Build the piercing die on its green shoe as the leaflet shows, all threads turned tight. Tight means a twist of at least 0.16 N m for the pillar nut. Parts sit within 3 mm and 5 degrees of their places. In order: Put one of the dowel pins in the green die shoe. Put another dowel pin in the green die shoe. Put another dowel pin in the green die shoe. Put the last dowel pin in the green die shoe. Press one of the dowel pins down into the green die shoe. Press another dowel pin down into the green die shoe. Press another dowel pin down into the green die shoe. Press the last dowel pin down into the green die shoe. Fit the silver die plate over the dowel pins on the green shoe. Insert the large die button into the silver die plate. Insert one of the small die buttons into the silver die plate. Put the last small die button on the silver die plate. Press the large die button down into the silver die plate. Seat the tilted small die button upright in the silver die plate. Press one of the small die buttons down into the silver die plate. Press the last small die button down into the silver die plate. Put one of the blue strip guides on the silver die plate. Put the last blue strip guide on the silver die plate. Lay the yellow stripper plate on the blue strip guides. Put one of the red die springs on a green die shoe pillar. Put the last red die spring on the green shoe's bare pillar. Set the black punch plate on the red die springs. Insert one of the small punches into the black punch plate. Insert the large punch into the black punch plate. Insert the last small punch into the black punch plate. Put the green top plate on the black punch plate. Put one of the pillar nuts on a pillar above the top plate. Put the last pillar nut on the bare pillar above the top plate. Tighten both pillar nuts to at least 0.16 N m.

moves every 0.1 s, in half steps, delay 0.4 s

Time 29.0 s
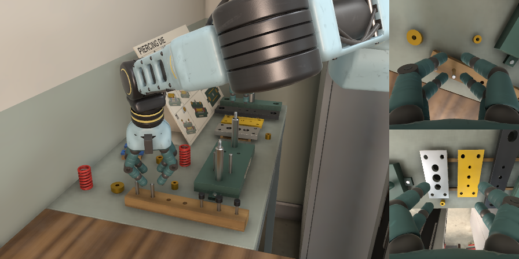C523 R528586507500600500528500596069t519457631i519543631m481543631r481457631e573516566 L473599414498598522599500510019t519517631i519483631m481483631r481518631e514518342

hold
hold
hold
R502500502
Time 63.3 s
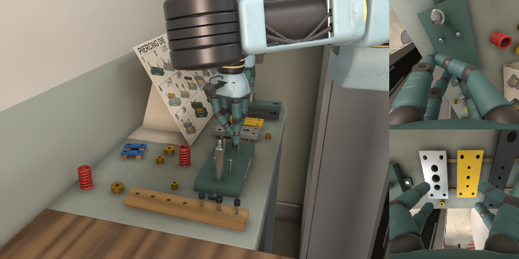C523 R528586507500600500528500596069t519457631i519543631m481543631r481457631e573516566 L514585443500600500425500566000t519479623i519467641m481490639r481510640e498519370

L547516539502628498500i500510499
L539528532500614500500i500512499
L525526520500578500500i500510499
L514516510502542500500
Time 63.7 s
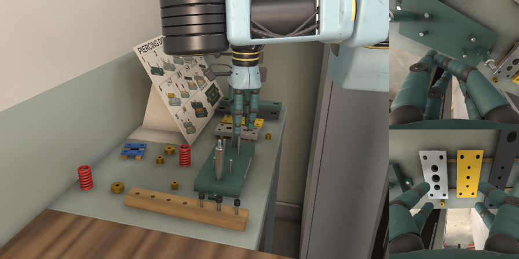C523 R528586507500600500528500596069t519457631i519543631m481543631r481457631e573516566 L523584451499600499495501600000t519478623i519467641m481490639r481510640e496518381

hold
L502502498502504500500t500494495i500510499
hold
hold
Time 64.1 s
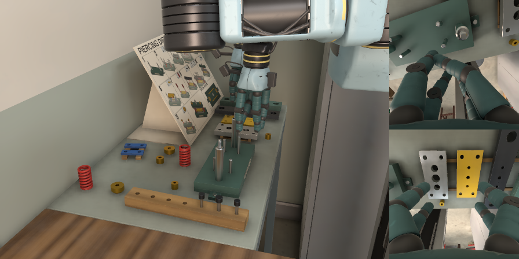C523 R528586507500600500528500596069t519457631i519543631m481543631r481457631e573516566 L529587457500600499558501582000t519478623i519468640m481490639r481510640e495520391

L501510504i500510499
L501518508t500494496
L503522508e502506516
L503520504
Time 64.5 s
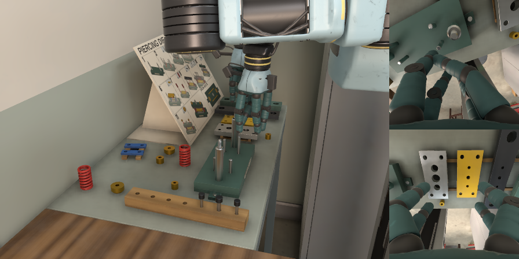C523 R528586507500600500528500596069t519457631i519543631m481543631r481457631e573516567 L530588458500600500563500577000t519478623i519468639m481490639r481510640e495520391

L502518500
L502516500i500511499
Li500512499
Li500514498
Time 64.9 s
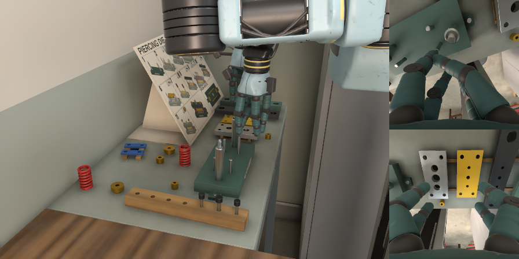C523 R528586507500600500528500596069t519457631i519543631m481543631r481457631e573516567 L530590459500600500563500577000t519477623i519468639m481490639r481510640e495521392

Li500517498
L501506496i500519498
Li500521498
Li500523497
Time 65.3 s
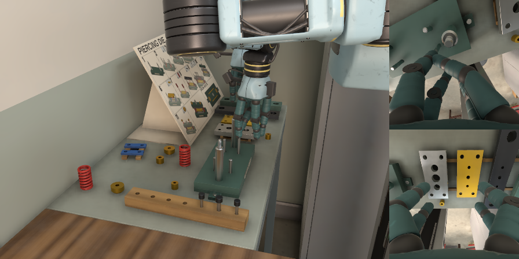C523 R528586507500600500528500596069t519457631i519543631m481543631r481457631e573515566 L530592459499600500563500578000t519477623i519468639m481490639r481510640e496521393

Lt500494495i500524497
L501508496t500494494i500526497
L501514494i500527496
L501520492t500493493i500526496
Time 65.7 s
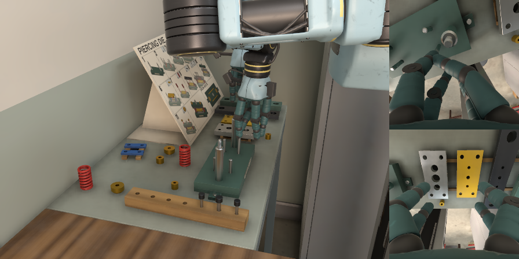C523 R528586507500600500528500596069t519457631i519543631m481543631r481457631e573515566 L530593459499600500563501578000t519477623i519469639m481490639r481510640e496522393

Li500525496
L499516494t500492492i500524497
Li500524497
hold
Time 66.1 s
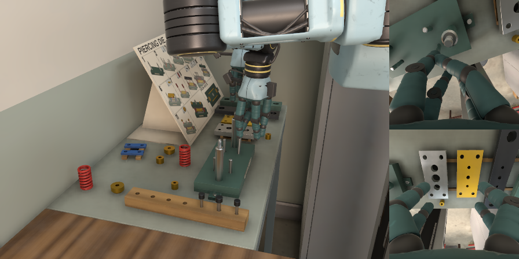C523 R528586507500600500528500596069t519457631i519543631m481543631r481457631e573515566 L530593459499600500563501578000t519479624i519472639m481490639r481510640e496522393

Lt500490491i500523499
hold
Li500522498
L499516496t500488491i500521496
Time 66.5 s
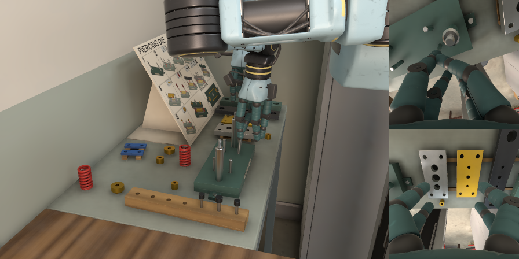C523 R528586507500600500528500596069t519457631i519543631m481543631r481457631e573515566 L530593459498600500563501578000t519481624i519473640m481490639r481510640e496522393

L497524492i500522495
L497528492t500488491
L497526492i500523494
Li500523495
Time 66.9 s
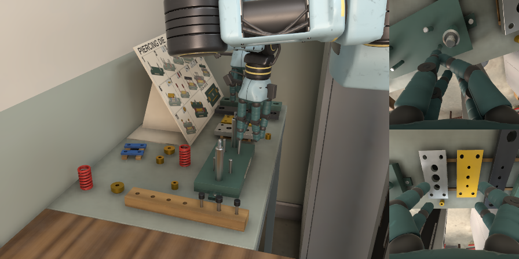C523 R528586507500600500528500596069t519457631i519543631m481543631r481457631e573515566 L530594459498600500563501578000t519483626i519473641m481490639r481510640e496522393

Lt500489491
Li500522497
hold
L501514496t500490491i500523498
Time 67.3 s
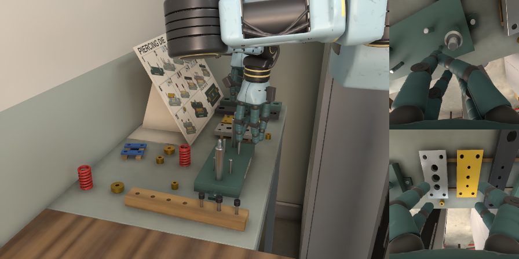C523 R528586507500600500528500596069t519457631i519543631m481543631r481457631e573515566 L529595458498600500563502577000t519482625i519474640m481490639r481510640e496523393

L501512496t500489490i500523498
L501510496t500489491
L501508496i500521496
L501506496i500518496
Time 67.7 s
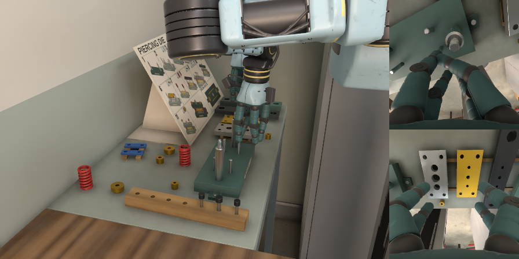C523 R528586507500600500528500596069t519457631i519543631m481543631r481457631e573515566 L529595458498600500563502578000t519482625i519474640m481490639r481510640e496523392

L501502496t500488491i500520495
L501494496i500523494
L502486498
L501480496500498498500t500490491i500510499
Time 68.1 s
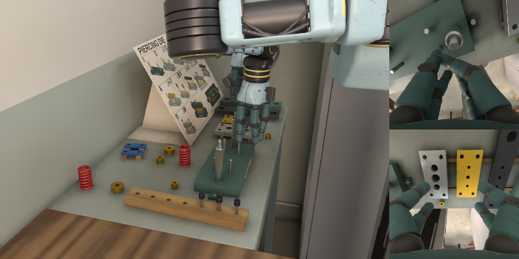C523 R528586507500600500528500596069t519457631i519543631m481543631r481457631e573515566 L529595458498600500563501577000t519484626i519474641m481490639r481510640e496522392

L498464486500488498500i500506501
L493450469500476500500t500490491i500506501
L484456440500458500500t500491492i500509500
L476474415500446500500i500507500
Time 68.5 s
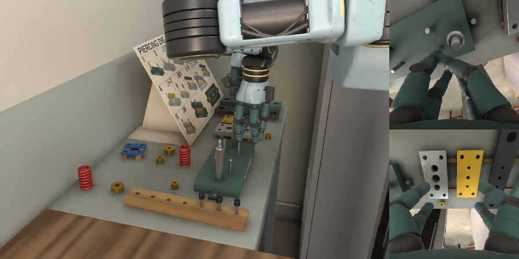C523 R528586507500600500528500596069t519457631i519543631m481543631r481457631e573516566 L529594458499600500563500578000t519482625i519474640m481490639r481510640e496522392

L477504417500446500500t500491493
L482528436500458500500
L492532465498474500500i500508499
hold
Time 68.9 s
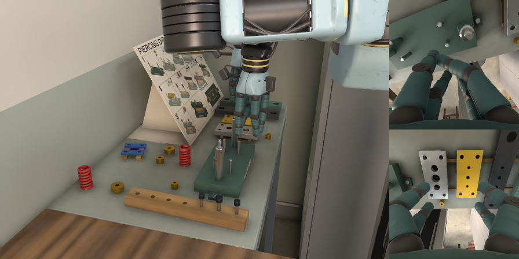C523 R528586507500600500528500596069t519457631i519543631m481543631r481457631e573515566 L528588454500600500554500584000t519481624i519469641m481490639r481510640e495519386

Lt500492494
Li500510499
hold
Li500510499
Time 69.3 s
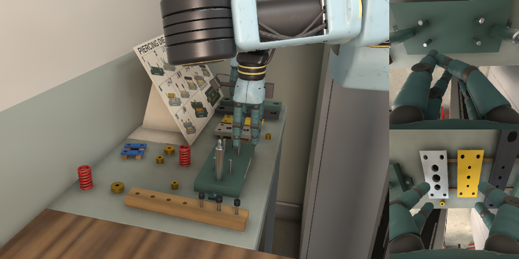C523 R528586507500600500528500596069t519457631i519543631m481543631r481457631e573515566 L524590443500600501530500595000t519480623i519468641m481490639r481510640e497520373

Lt500495496i500508499m500498500r500502500
Lt500510507i500497500m500487502r500514502
Lt500537517i500478498m500467500r500533500
Lt500566515i500464492m500454494r500546494
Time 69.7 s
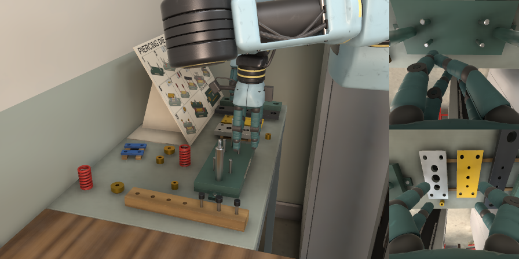C523 R528586507500600500528500596069t519457631i519543631m481543631r481457631e573515566 L524591442500600500529500596000t519479623i519468640m481490639r481510640e497521373

Lt500573501i500465490m500457490r500542490
Lt500556491i500479492
Lt500529491i500491496r500514493
Li500498498
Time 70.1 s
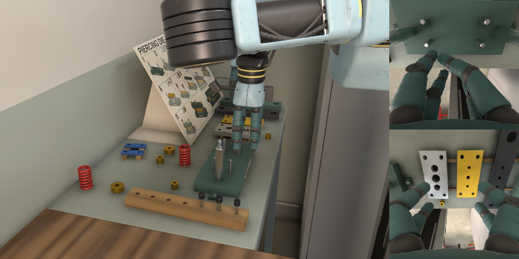C523 R528586507500600500528500596069t519457631i519543631m481543631r481457631e573515566 L524591442500600500529501596013t519491632i519463640m481477641r481524641e497521373

Lt500502499i500501499
R498508488 L499488496502496500500t500490500i500511500m500509500r500492500
R490528463 L495456493503490504500t500486500i500513500m500512500r500488500
R485550442 L479424479504482510500i500511500m500511500r500489500
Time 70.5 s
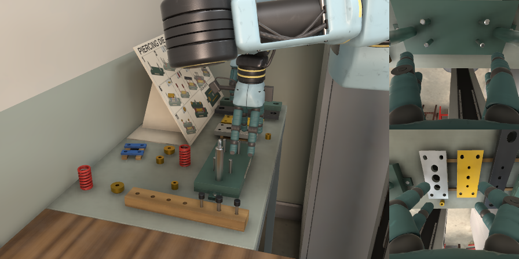C523 R528586507500600500528500596069t519457631i519543631m481543631r481457631e573515566 L524591442500600500529501596112t519567632i519431631m481436632r481563633e497521373

R484564436 L448406453502472516500t500493498i500510499m500510499r500490499
R488558447 L420412428503462520500t500491499i500510499m500510499r500490499
R493538467498502502500 L394438405501456522500t500489500i500511500m500511500r500489500
R499518484 L380470393500452524500t500488500i500512500m500512500r500488500e568482380
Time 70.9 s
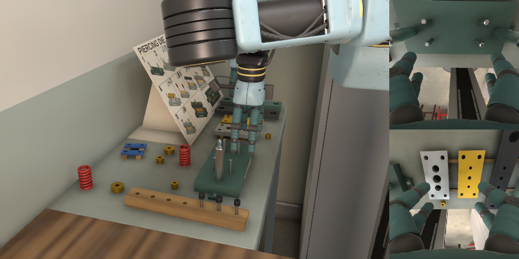C523 R527587505500600500529500596069t519457631i519543631m481543631r481457631e571516566 L524589442499600500527500596105t519560632i519439631m481441632r481559632e498520372

Re495498497 L373498388498452527500t500488500i500513500m500512500r500488500
L371518387496452527500t500488500i500512500m500512500r500488500
L371530389494452527500t500488500i500512500m500512500r500488500
L372542391492452526500t500488500i500512500m500512500r500488500
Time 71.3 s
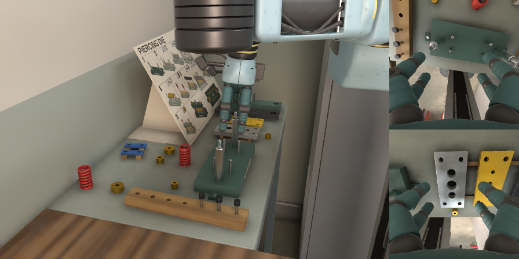C523 R525597497501600501529499596069t519457631i519543631m481543631r481457631e561521560 L513575433489599501508499600080t519548631i519451631m481454631r481546631e503513358

L378548394492454526500t500495500i500511500m500505500r500495500
L390548404492458524500t500495500i500505500m500506500r500495500
L411542421491464520500t500499500m500501500r500499500
L436532441492474515500t500491498i500512497m500514496r500486496
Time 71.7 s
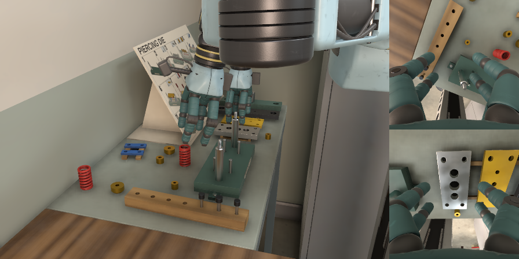C523 R525598496500600500529500596069t519457631i519543631m481543631r481457631e561521560 L491576415476597496481499598051t519533631i519466631m481468631r481532631e515513342

L464520465t500498500i500502500m500502500r500497500
Lt500491497i500513496m500514496r500487496
L497502496498498502500t500502501i500497501m500496501r500504501
hold
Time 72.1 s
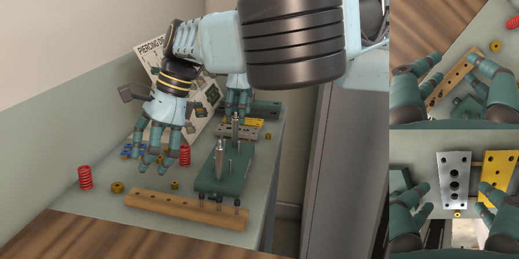C523 R525598496500600500529500596069t519457631i519543631m481543631r481457631e560521560 L472584398467593485458500591035t519525631i519474631m481475631r481526631e519516337

hold
hold
hold
hold
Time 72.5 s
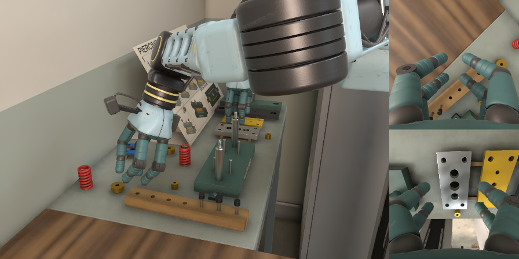C523 R525598496500600500529500596069t519457631i519543631m481543631r481457631e560520560 L467586394465592481452500588020t519519630i519483629m481484629r481516629e519517337

L502498502
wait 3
R502522502500498500500
R500544502
R500562502
R502562500
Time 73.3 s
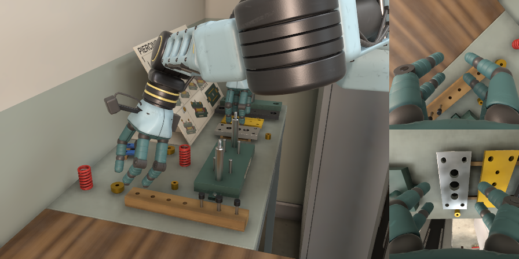C523 R525598496500600500529500596069t519457631i519543631m481543631r481457631e560521560 L467586394465591481452500588030t519523631i519477631m481477631r481523631e519517338

R502544500
hold
hold
hold
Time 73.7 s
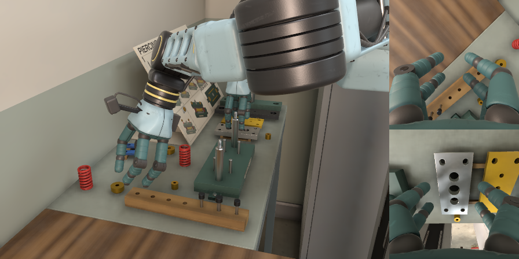C523 R524603496500600500529500596069t519457631i519543631m481543631r481457631e560523559 L467586394465591481452500588030t519523631i519477631m481477631r481523631e519517338

hold
Rt500512500i500488500m500488500r500512500
Rt500505500i500494500m500494500r500506500
Rt500514498i500478497m500478497r500522497
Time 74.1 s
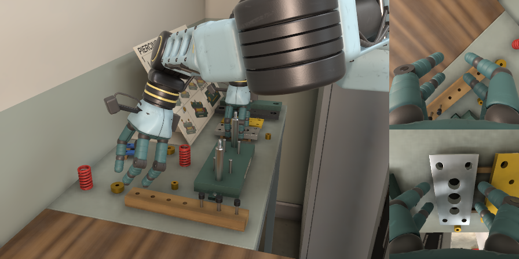C523 R524609496500600500528500596069t519457631i519543631m481543631r481457631e559526558 L467586394465591481452500588030t519523631i519477631m481477631r481523631e519517338

Rt500501500i500500499m500500499r500505500
Rt500506500i500492499m500492499r500508499
Rt500517497i500474494m500474494r500526494
Rt500528491i500457484m500457484r500541484
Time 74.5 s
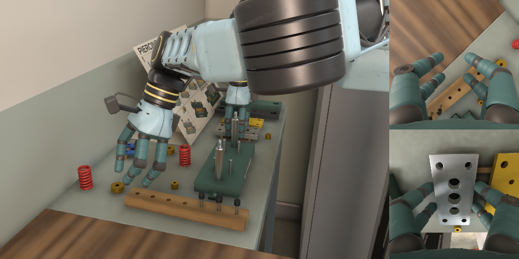C523 R524609496500600500528500596056t519464631i519536631m481536631r481464631e559526558 L467586394465591481452500588030t519523631i519477631m481477631r481523631e519517338

Rt500530490i500454481m500454481r500545481
R502496502
R502490502
R504468499500506500500
R503434495500514500500
R507394483500528500500
R511364466500546500500
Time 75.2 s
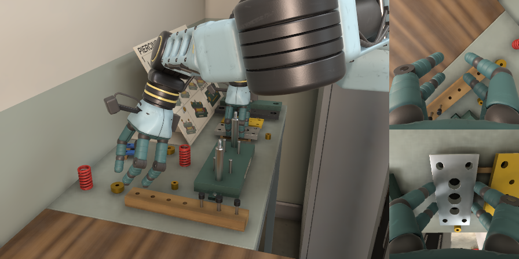C523 R524609496500600500528500596051t519467630i519534631m481534631r481467631e559526558 L467586394465591481452500588030t519523631i519477631m481477631r481523631e519517338

R515342441500562500500e473438484 Le498500500
R518340418500574500500e452432465
R512352395500582500500
R505372376500590500500
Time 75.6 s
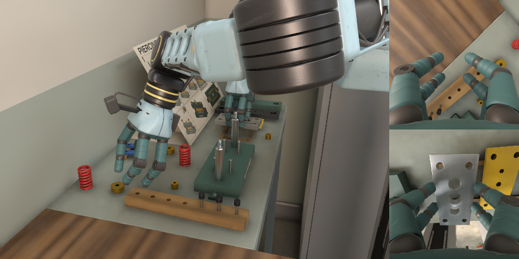C523 R525601495500600500535500594051t519467630i519534631m481534631r481467631e560523559 L467586394465591481452500588030t519523631i519477631m481477631r481523631e519517338

R488402358500596498500 L502498500
R468440347500600498500
R452494350500600498500
R443552369498596500500
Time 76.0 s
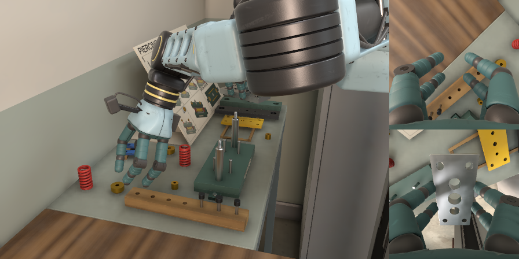C523 R527573482499600500572500569051t519467630i519534631m481534631r481467631e554513555 L467586394465591480452500588030t519523631i519477631m481477631r481523631e519518338

R446602401498586502500
R458632436498574502500
R474634464498558502500
R489616483498540502500
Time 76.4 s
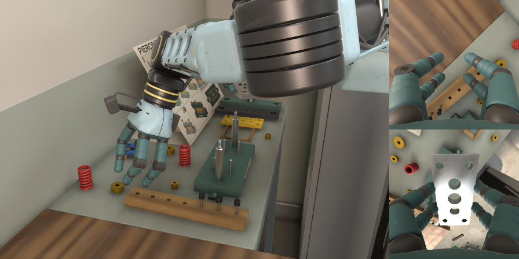C523 R521566457501600501598499520051t519467630i519534631m481534631r481467631e538506534 L467586394465591481452500588030t519523631i519477631m481477631r481523631e519518338

R497582494498524502500
R502544500
hold
hold
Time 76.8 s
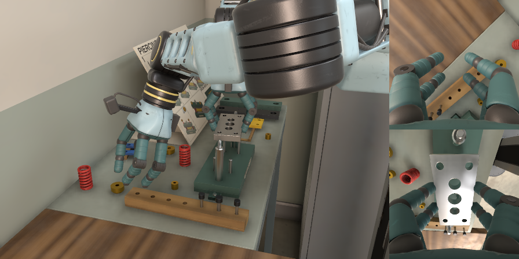C523 R514587446501600501598499479051t519467630i519534631m481534631r481467631e531515519 L467586394465591481452500588030t519523631i519477631m481477631r481523631e519518338

hold
hold
hold
hold
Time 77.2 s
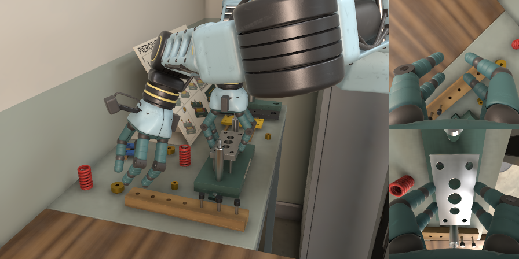C523 R514595446501600500596500472051t519467630i519534631m481534631r481467631e531520517 L467586394465591481452500588030t519523631i519477631m481477631r481523631e519518338

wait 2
R502494502
R500496502
R500498502
R500504502
R502508502
R502510502
R502508502
R502508502
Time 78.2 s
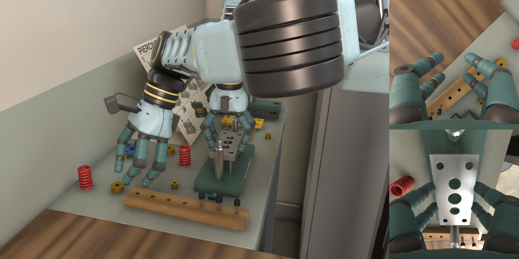C523 R513595446500600500596500472051t519467630i519534631m481534631r481467631e531520518 L467586394465591481452500588030t519523631i519477631m481477631r481523631e519518338

R504508501
R504510501
R504510501
R502510502
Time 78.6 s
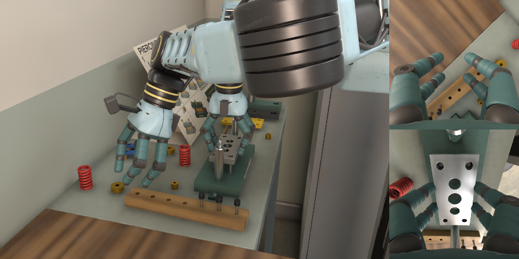C523 R513598446500600500596500472051t519467630i519534631m481534631r481467631e531521517 L467586394465591481452500588030t519523631i519477631m481477631r481523631e519518338

R502510502
R502510502
R502510502
R502510502
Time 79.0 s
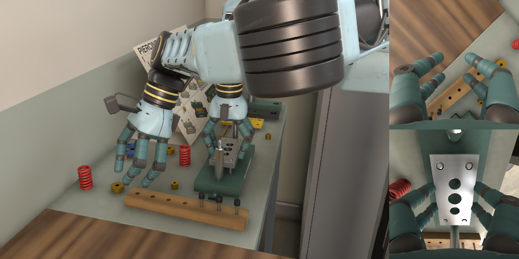C523 R513600446500600500596500472051t519467630i519534631m481534631r481467631e531523517 L467586394465591481452500588030t519523631i519477631m481477631r481523631e519518338

R502510502
R504508501
hold
hold
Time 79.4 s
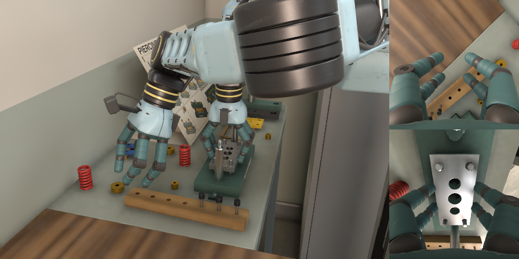C523 R513602446500600500596500472051t519467630i519534631m481534631r481467631e531524517 L467586394465591481452500588030t519523631i519477631m481477631r481523631e519518338

hold
R502500500t500518496i500470492m500470492r500528492
Rt500503499i500495499m500495499r500505499
Rt500498500i500502500m500502500r500498500
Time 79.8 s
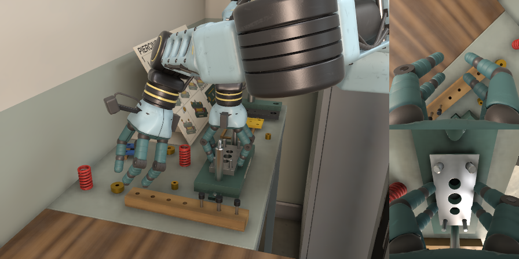C523 R513605446500600500596500472051t519467630i519534631m481534631r481467631e531525516 L467586394465591481452500588030t519523631i519477631m481477631r481523631e519518338

Rt500497500i500504500m500504500r500497500
Rt500493500i500507500m500507500r500492500
Rt500492500i500507500m500507500r500492500
Rt500495501i500503500m500503500r500495500
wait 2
R502498502
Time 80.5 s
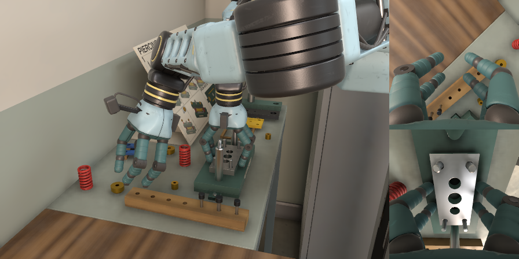C523 R513605446500600500596500472063t519461630i519540631m481540631r481461631e531525516 L467586394465591481452500588030t519523631i519477631m481477631r481523631e519518338

R500484502502496500500
R498452502504480499500
R488424504508456501500
R465410508514422500500
R441418511520394501500
R419442515523376504500
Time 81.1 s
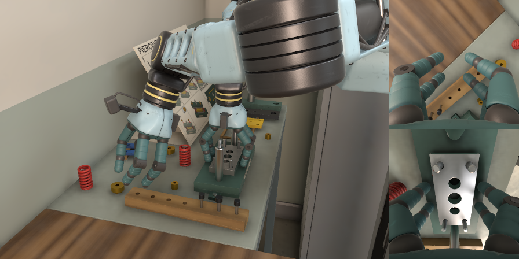C523 R513604446500600500596500472069t519458631i519542631m481542631r481458631e531525516 L467586394465591481452500588030t519523631i519477631m481477631r481523631e519518338

R408468519524370508500
R402490521521370515500
R402504521519370517500
R402518523516370522500
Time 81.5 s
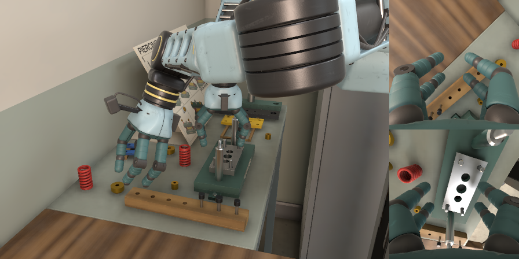C523 R508592447499600507600501509069t519458631i519542631m481542631r481458631e530517514 L467586394464591481452500588030t519523631i519477631m481477631r481523631e519518338

R402528523512368524500
R403538525506368527500e507512541
R413546524502376526500e509520545
R430554521497394523500
